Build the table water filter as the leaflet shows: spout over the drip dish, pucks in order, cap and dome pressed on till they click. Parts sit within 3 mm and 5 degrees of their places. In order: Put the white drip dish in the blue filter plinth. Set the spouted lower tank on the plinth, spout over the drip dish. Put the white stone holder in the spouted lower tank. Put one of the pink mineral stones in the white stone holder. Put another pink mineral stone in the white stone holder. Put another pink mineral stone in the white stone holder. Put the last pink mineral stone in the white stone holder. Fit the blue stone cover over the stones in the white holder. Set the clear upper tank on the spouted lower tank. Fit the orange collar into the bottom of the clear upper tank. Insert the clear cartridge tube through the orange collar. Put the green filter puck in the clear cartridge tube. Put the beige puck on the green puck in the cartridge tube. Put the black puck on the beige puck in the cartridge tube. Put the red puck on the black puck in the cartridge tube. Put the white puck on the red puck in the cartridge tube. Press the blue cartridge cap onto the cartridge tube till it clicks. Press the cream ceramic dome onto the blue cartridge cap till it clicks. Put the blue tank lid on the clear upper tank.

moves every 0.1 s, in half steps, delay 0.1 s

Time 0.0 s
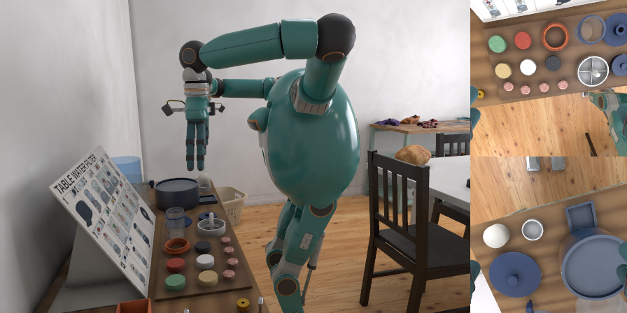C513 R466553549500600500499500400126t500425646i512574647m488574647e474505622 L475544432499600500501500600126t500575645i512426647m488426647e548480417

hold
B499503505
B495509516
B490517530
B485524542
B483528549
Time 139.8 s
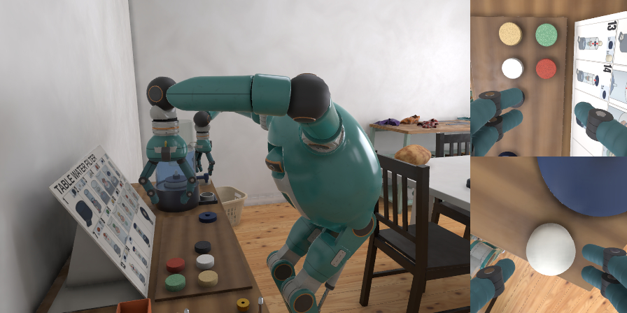C513 R461596583500600500431500572063t500459646i512539647m488539647e489521650 L460567412499600499402499479049t500533645i512468646m488468647e534511401

L514566426502462499500
L511582438502462499500
L507596461500464500500
L505602479500468500500
L502592495500476500500
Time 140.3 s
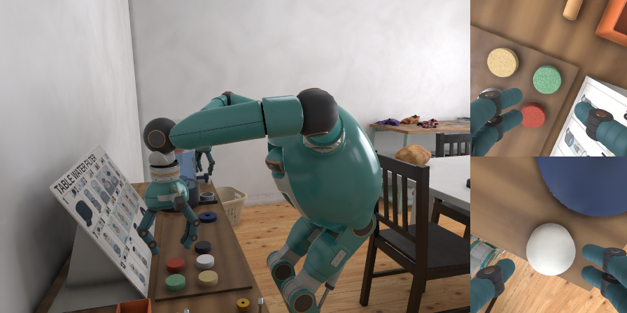C513 R461596583500600500431500572063t500459646i512539647m488539647e489521650 L462589398500600501415500447049t500533645i512468646m488468647e535518398

L502570499498482501500e489512501
L500536500498490501500
L498510501
hold
hold
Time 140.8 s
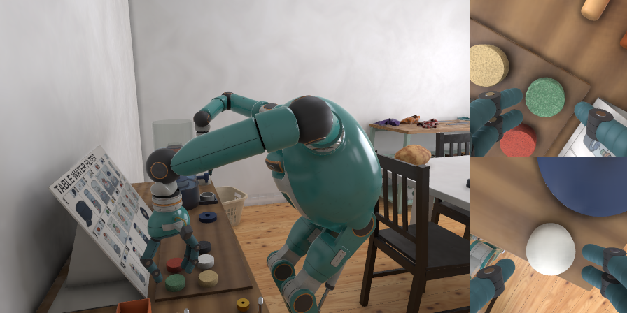C513 R461596583500600500431500572063t500459646i512539647m488539647e489521650 L462599398500600500420500440049t500533645i512468646m488468647e534520399

L504502500
L506506499t500497500i500502500m500503500
L504520500t500499500m500501500
L500532500t500497500i500503500m500503500
L500524500t500500501i500501500m500500499
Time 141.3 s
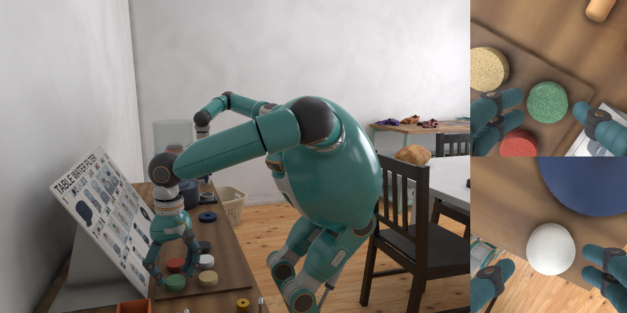C513 R461596583500600500431500572063t500459646i512539647m488539647e489521650 L463603398500600500420500440045t500532645i512469646m488469647e533521398

Lt500501500m500499500
L500500500t500501500i500499500m500499500
Lt500495499i500504500m500504500
Lt500495500m500505500
Lt500495500i500505500m500505500
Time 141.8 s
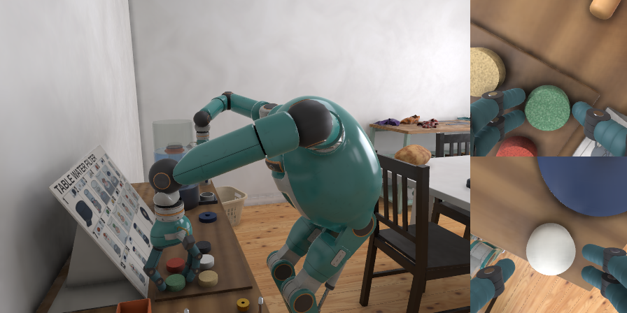C513 R461596583500600500431500572063t500459646i512539647m488539647e489521650 L463604398500600500420500440040t500529645i512472646m488472646e533521398

Lt500496500i500504500m500505500
Lt500498500i500501500m500501500
Lt500495498i500503499m500504499
Lt500491497i500505498m500507498
Li500506498
Lt500491498i500507499m500508498
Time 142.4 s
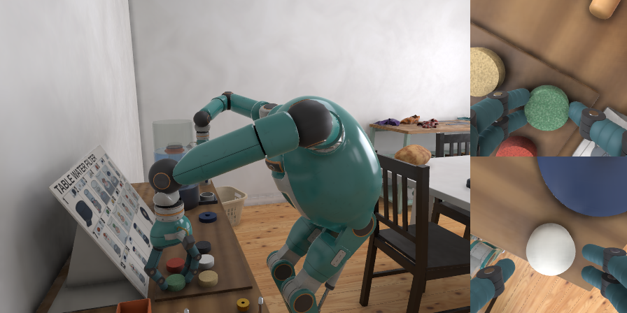C513 R461596583500600500431500572063t500459646i512539647m488539647e489521650 L463604398500600500420500440035t500526645i512475646m488474647e533521398

hold
Li500506499
Lm500508498
hold
L500496500500502500500
L499474503500508500500
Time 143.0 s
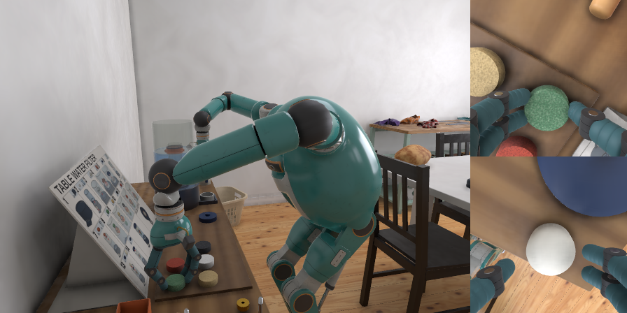C513 R461596583500600500431500572063t500459646i512539647m488539647e489521650 L463604398500600500420500441035t500526645i512475646m488474646e533521398

L499446507500514500500
L497420520500522500500
L494408532500530500500
L491408545498536501500
L490414555497536499500
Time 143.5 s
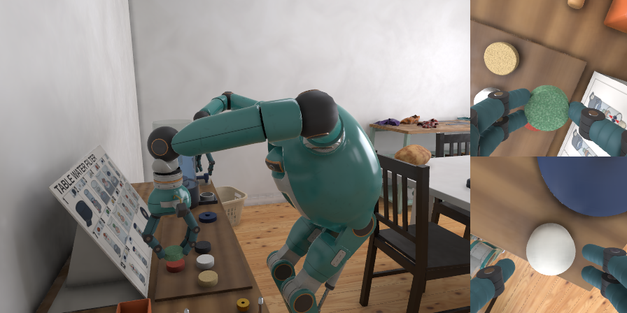C513 R461596583500600500431500572063t500459646i512539647m488539647e489521650 L462584404499600499408499461035t500526645i512475646m488474646e536516399

L487422567496536500500
L486430574496536502500e483470515
L485434580498536501500
L486436582498536501500
L485440584496536502500
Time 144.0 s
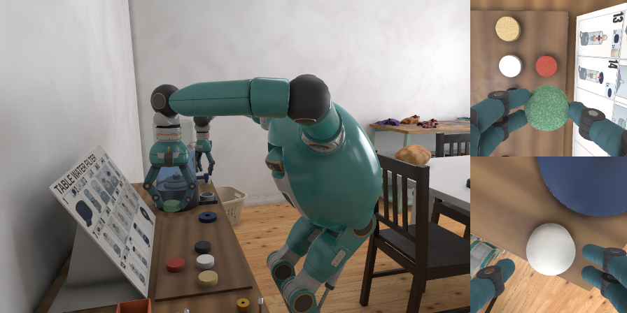C513 R461596583500600500431500572063t500459646i512539647m488539647e489521650 L458564424497600496400497494035t500526645i512475646m488474646e531509403

L486440582497536504500
L486438582499538503500
L486440582499536503500
L484440582499536503500e466468535
L486440582499536503500
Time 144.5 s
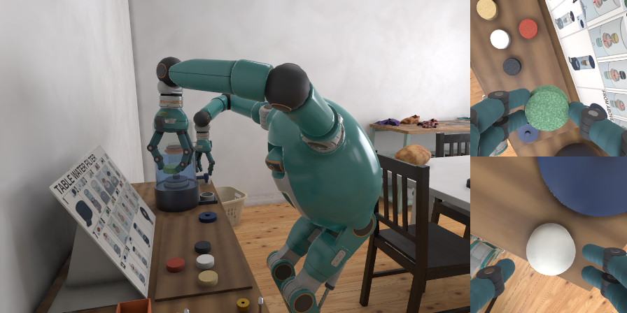C513 R461596583500600500431500572063t500459646i512539647m488539647e489521650 L455548446492600496404494528035t500526645i512475646m488474646e522502411

L486438582498536505500
L486440582500536504500
L486440582500536504500
L486440582499536503500
L486442583499536503500
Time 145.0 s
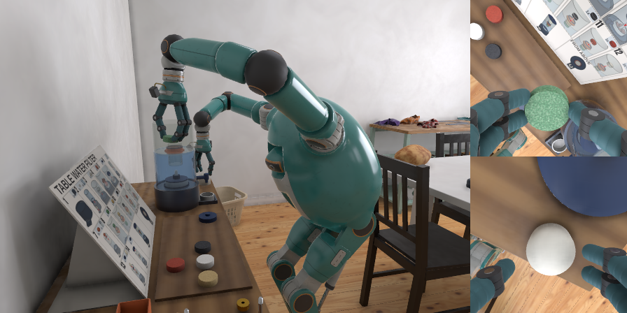C513 R461596583500600500431500572063t500459646i512539647m488539647e489521650 L451532468488599498419491558035t500526645i512475646m488474646e513495423

L485448584500536504500e470472556
L484456587500536504500e470474560
L485462589499538503500e468478566
L484470591499538503500
L483476594499536503500
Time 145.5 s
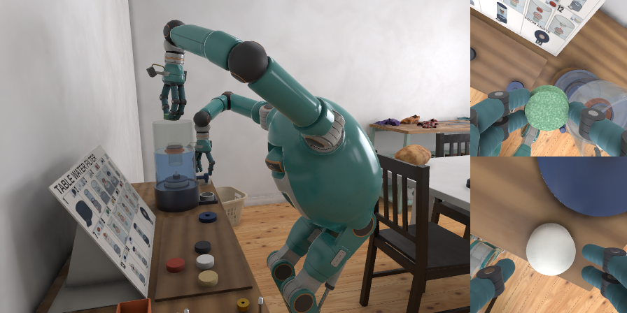C513 R461596583500600500431500572063t500459646i512539647m488539647e488521650 L447520492485599502444490583035t500526645i512475646m488474646e504489440

L482488597499536503500
L483502599498536501500
L483528594498534496500
L485552584496530493500
L487578563495522487500
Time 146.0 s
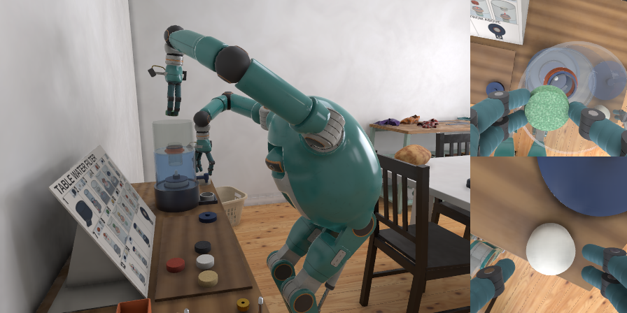C513 R461596583500600500431500572063t500459646i512539647m488539647e489521650 L443524517489599504473493596034t500526645i512475646m488474646e495491460

L491590540494514485500
L495586521495508487500
L497568508495504489500
L499538503
hold
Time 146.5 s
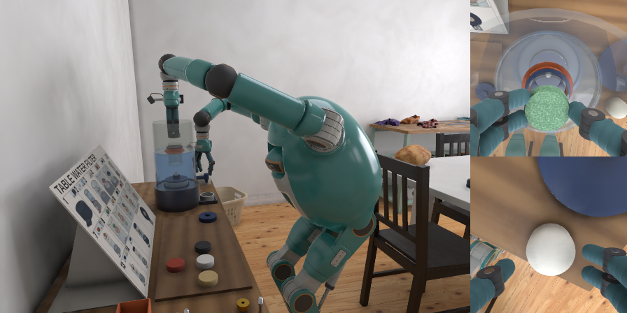C513 R461596583500600500431500572063t500459646i512539647m488539647e489521650 L442543523500600500480500598034t500526645i512475646m488474646e489500467

hold
hold
L498502496
L496506497
L496514497
L500520500
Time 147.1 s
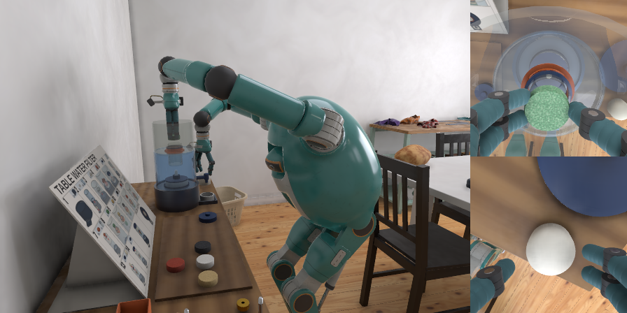C513 R461596583500600500431500572063t500459646i512539647m488539647e489521650 L442544523500600500480500598034t500526645i512475646m488474646e488501466

L500518500e500502496
L500512500t500493499i500505499m500506499e501498497
Lt500498500i500502500m500502500
L500502500t500501500i500499500m500499500
Lt500502500i500498500m500498500
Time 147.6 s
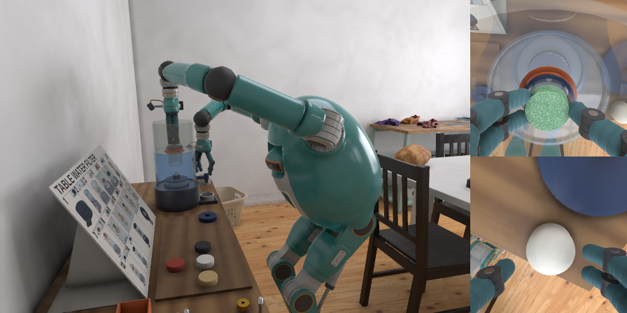C513 R461596583500600500431500572063t500459646i512539647m488539647e489521650 L442547523499600500480500598036t500527646i512475647m488473647e488501466

Lt500503500i500496500m500497500
Lt500504500i500496500m500496500
Li500496500m500497500
hold
hold
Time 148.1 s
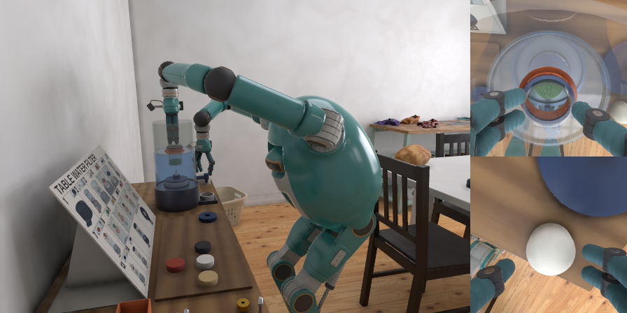C513 R461596583500600500431500572063t500459646i512539647m488539647e489521650 L441548523500600500480500598046t500532646i512469647m488469647e488502466

Lt500501500i500499500
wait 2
L500472500501500502500
L502442499503500505500
L504414494505498509500
L506404481504498512500t500501500i500499500m500499500
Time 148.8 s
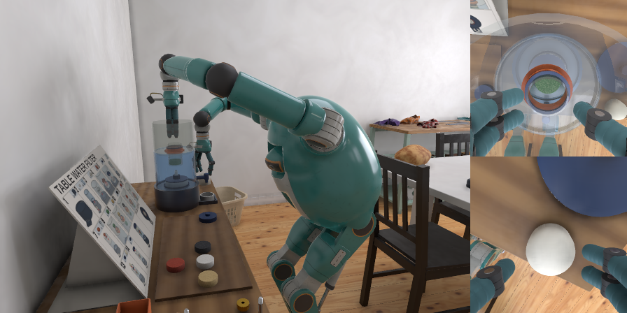C513 R461596583500600500431500572063t500459646i512539647m488539647e489521650 L442537522496600502479498598046t500532646i512469647m488469647e490497466

L517412453504496512500
L524438425502492508500
L530472406502490504500i500499500
L533500398500488500500
L533524398499488498500e539510401
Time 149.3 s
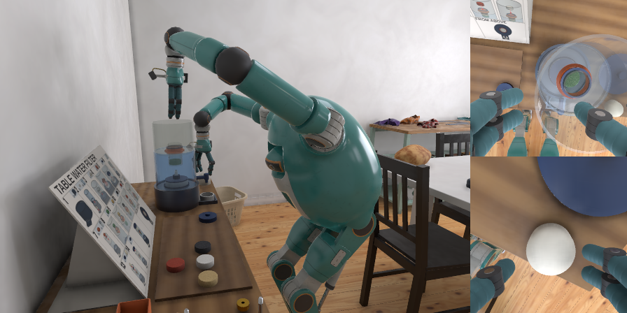C513 R461596583500600500431500572063t500459646i512539647m488539647e489521650 L448524502489599503472494596048t500533646i512468647m488468647e499491446

L533540402498488496500e540518408
L533554407498488496500e539524415
L529562411500490496500
L528566414500490496500
L529568416500490496500
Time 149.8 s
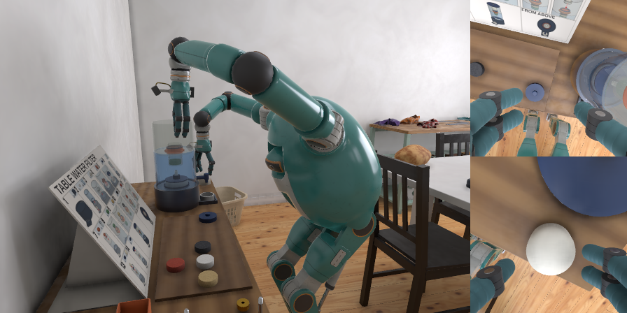C513 R461596583500600500431500572063t500459646i512539647m488539647e489521650 L456538477491600501463495593048t500533646i512468647m488468647e510498423

L529568416500488496500
L528568414498488496500
L529568416498490496500e556528447
L529568416500490496500e559526452
L529568416500488496500e559528457
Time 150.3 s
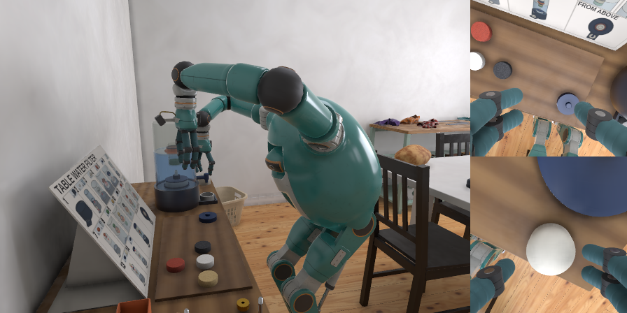C513 R461596583500600500431500572063t500459646i512539647m488539647e489521650 L464557454494600500453497588048t500533646i512468647m488468647e525507407

L529568416500488496500e559528461
L528566414499490498500
L530566413499490498500
L531568415501490497500
L529568416500488496500
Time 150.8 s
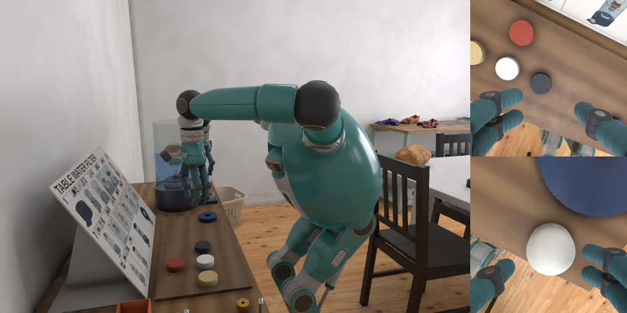C513 R461596583500600500431500572063t500459646i512539647m488539647e489521650 L471575431497600500444498583048t500533646i512468647m488468647e540514398

L529568416498488496500
L529568416499490498500
L529568416501490497500
L529566416499488498500
L524556429499490498500
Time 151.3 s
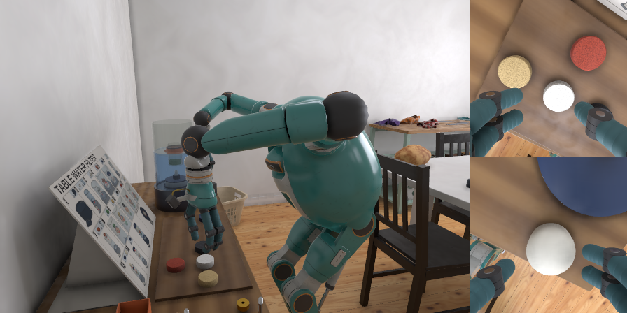C513 R461596583500600500431500572063t500459646i512539647m488539647e489521650 L479593408500600500436500577048t500533646i512468647m488468647e550518395

L518540448499494498500
L509522473
L504508491500498500500
hold
hold
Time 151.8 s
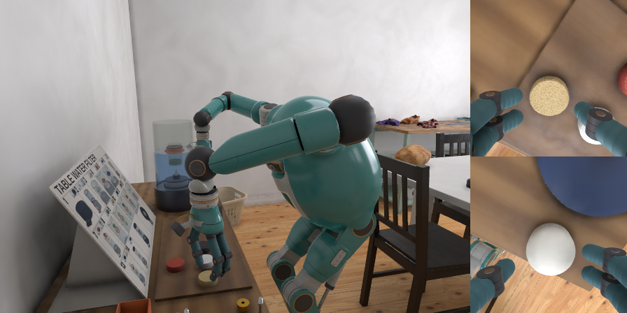C513 R461596583500600500431500572063t500459646i512539647m488539647e489521650 L481599401501600500433500574048t500533646i512468647m488468647e552519394

L496502500498500501500t500499500m500501500
L493508499i500501500
L496522500
L498532501
L500524500i500501500
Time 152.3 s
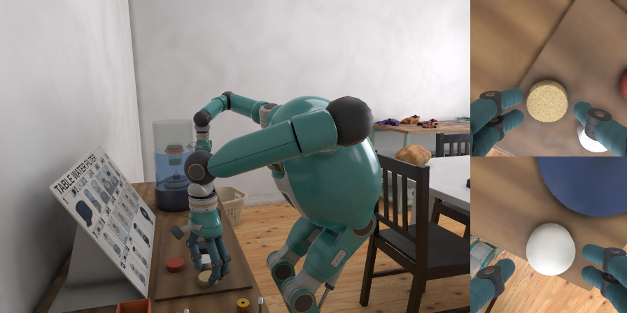C513 R461596583500600500431500572063t500459646i512539647m488539647e489521650 L480603401500600500433500574047t500532646i512468647m488469647e550521394

L500508500e496494502
hold
Lt500496500i500504500m500505500
Lt500495500i500505500
Lt500495500i500505500m500505500
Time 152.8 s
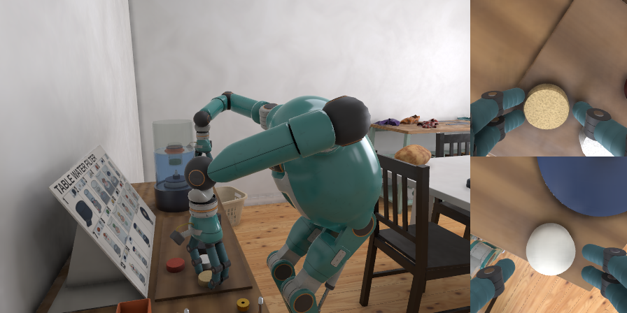C513 R461596583500600500431500572063t500459646i512539647m488539647e489521650 L480604401500600500433500574041t500529646i512472647m488472647e550520394

Lt500495500i500505500m500505500
Lt500497499i500501499m500502499
Lt500494498i500504499m500505499
Lt500490497i500506498m500507498
Lm500508498
Li500508499m500509498
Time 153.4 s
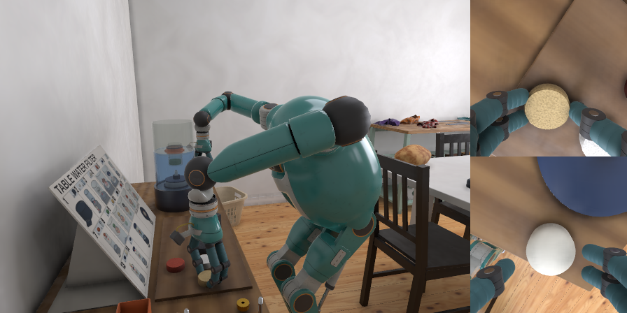C513 R461596583500600500431500572063t500459646i512539647m488539647e489521650 L480604401500600500433500574035t500526645i512474646m488474647e550520394

Lt500491498
hold
Li500507498m500508498
hold
L499496503
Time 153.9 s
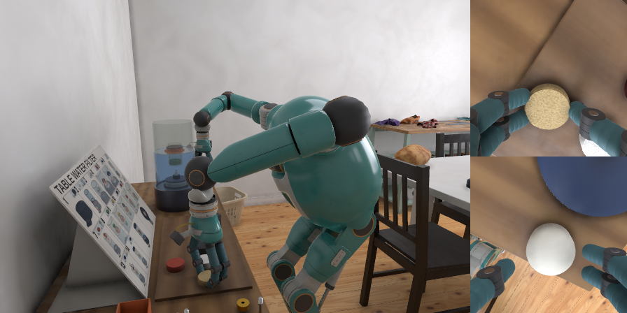C513 R461596583500600500431500572063t500459646i512539647m488539647e489521650 L480604401500600500433500574035t500527645i512475647m488475647e550520394

L497478511501502502500
L492456524499504503500
L485438546499506503500
L477430566499508503500
L474428576499510503500
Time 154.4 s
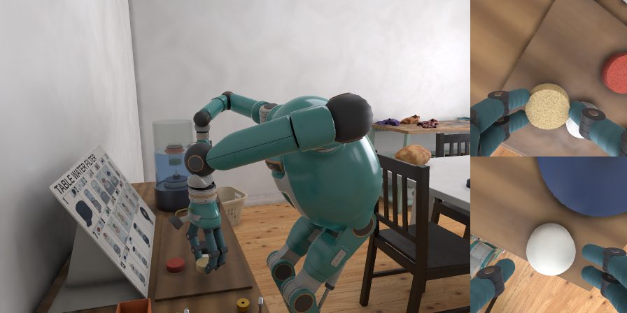C513 R461596583500600500431500572063t500459646i512539647m488539647e489521650 L478594408498600499436499577035t500527645i512475646m488475647e550518395

L475430578499510503500
L476430580502510504500
L474432581502510504500
L474434581499510503500e455480517
L474432581499510503500e450476521
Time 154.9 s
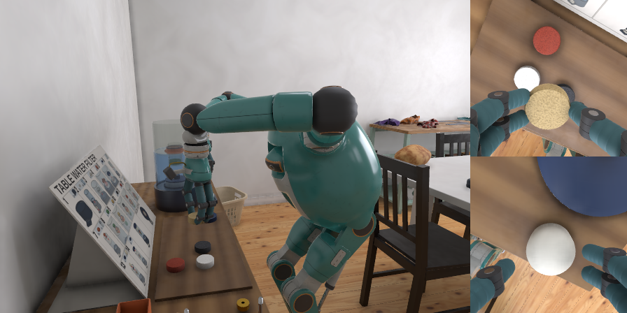C513 R461596583500600500431500572063t500459646i512539647m488539647e489521650 L471575430495600499443498582035t500527645i512475646m488475647e540514398

L474432581502510504500e450472525
L474434581502510504500
L474432581500512504500
L474430581500512504500
L473432579500510504500
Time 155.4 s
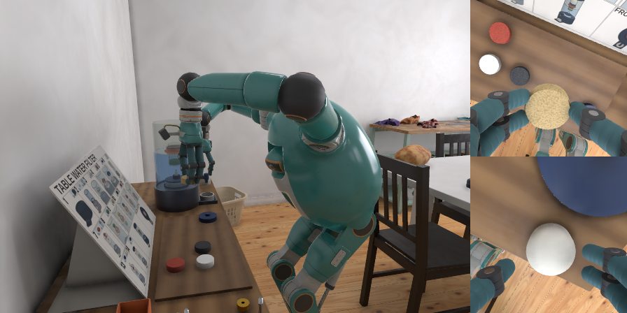C513 R461596583500600500431500572063t500459646i512539647m488539647e488521650 L465557451491600499452496588035t500527645i512475646m488475647e526507406

L475434578502510504500
L476434580502510504500
L474432581500510504500e453460558
L474432581500510504500
L474432581500510504500
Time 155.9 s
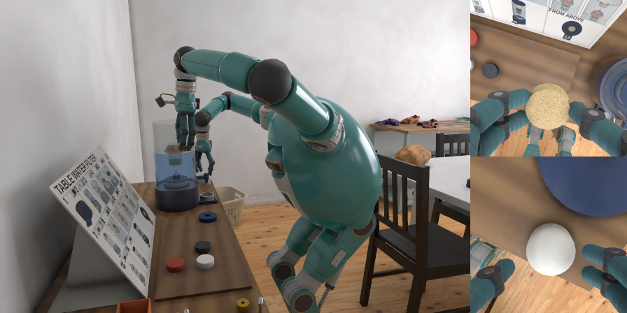C513 R461596583500600500431500572063t500459646i512539647m488539647e488521650 L458538473487599501461494592035t500527645i512475646m488475647e513497421

L474436581502512504500
L473440583502512504500
L473446588502510504500
L471454593500510504500
L469466597501512502500e469476592
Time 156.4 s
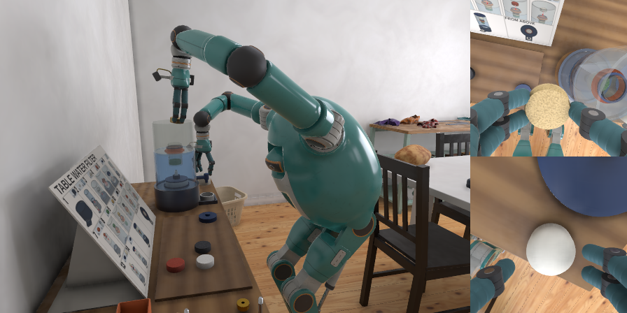C513 R461596583500600500431500572063t500459646i512539647m488539647e488521650 L451522496485599503470492595035t500527645i512475646m488475647e502490442

L469484597501512502500
L470516590501510497500
L473550579498508492500
L479580556495504487500
L486592534494502485500
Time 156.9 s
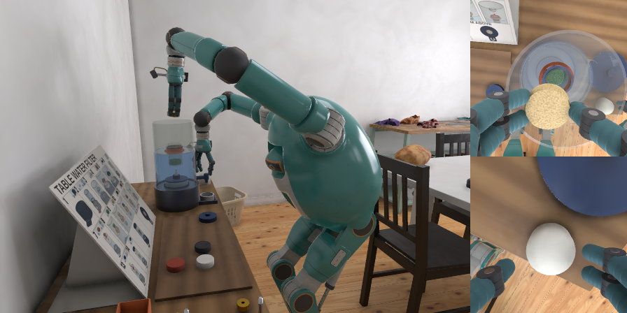C513 R461596583500600500431500572063t500459646i512539647m488539647e488521650 L444526520490599504479494598035t500527645i512475646m488475647e493493463

L493588517495502487500
L496570506496502488500
L500538500
L500512500
hold
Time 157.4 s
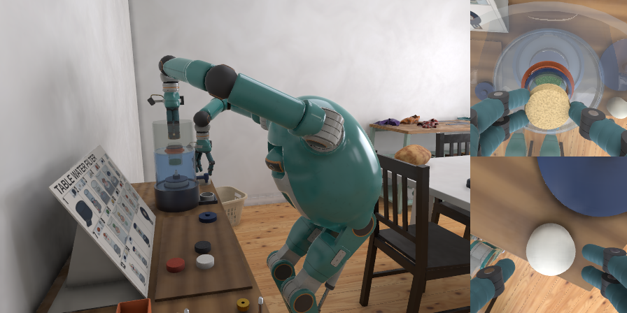C513 R461596583500600500431500572063t500459646i512539647m488539647e489521650 L442543523500600500480500598035t500527645i512475646m488475647e489500466

hold
L500502500
L497506499
L497514499
L500520500
L500518500
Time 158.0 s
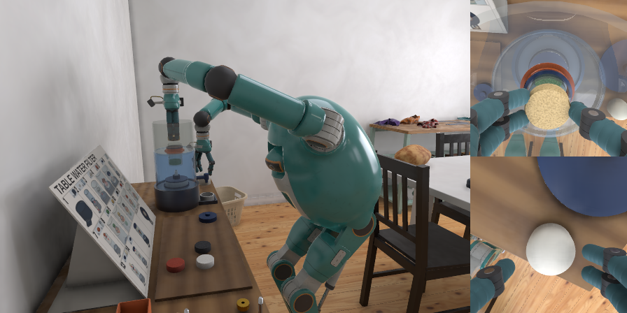C513 R461596583500600500431500572063t500459646i512539647m488539647e489521650 L442545523500600500480500598035t500527645i512475646m488475647e488501466

L500512500t500492498i500505499m500506499
L500506500t500497500i500502500m500502500
Lt500501500i500499500m500499500
Lt500502500i500498500m500498500
Lt500503500i500497500m500497500
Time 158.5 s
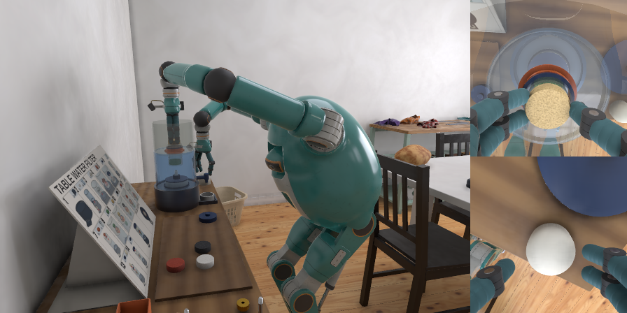C513 R461596583500600500431500572063t500459646i512539647m488539647e489521650 L442548523499600500480500598037t500528646i512474647m488473647e488502465

Lt500504500i500496500m500496500
Li500496500
hold
hold
hold
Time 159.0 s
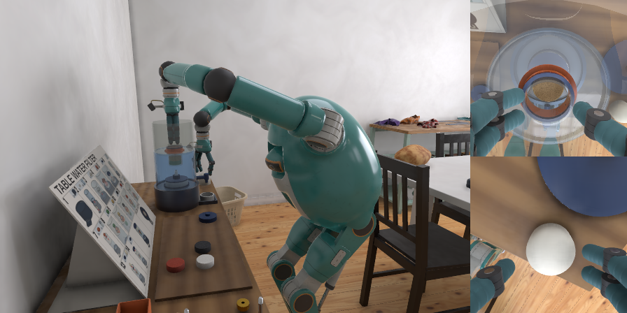C513 R461596583500600500431500572063t500459646i512539647m488539647e489521650 L442548523500600500480500598046t500532646i512469647m488469647e488502465

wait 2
L500472500502500504500
L502442499502500508500t500501500i500499500m500498500
L502412499503500510500
L505400493504498512500i500499500
L515414463505492509500
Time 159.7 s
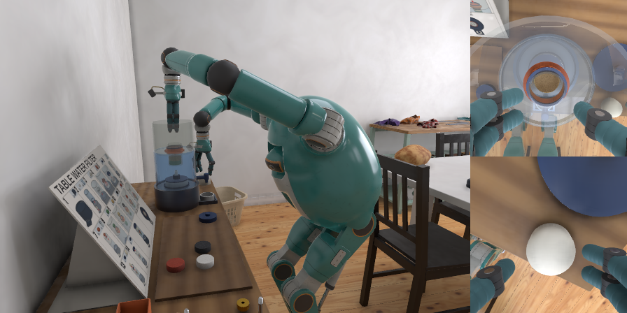C513 R461596583500600500431500572063t500459646i512539647m488539647e489521650 L443531522493600502480496598048t500533646i512468647m488468647e492494465

L525440431504486507500e535464433
L533470407502480504500
L538494399500478500500
L538522402499478498500
L534546408499476498500
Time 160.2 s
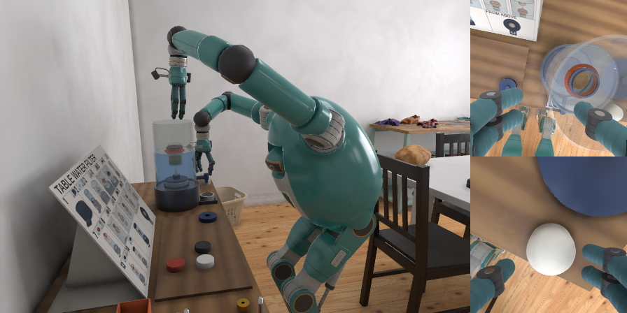C513 R461596583500600500431500572063t500459646i512539647m488539647e489521650 L451525499488599502463494593048t500533646i512468647m488468647e501491442

L531568417500476496500
L527580426499478494500
L524586429499478494500e532532434
L525586431500478496500
L528584432500478496500
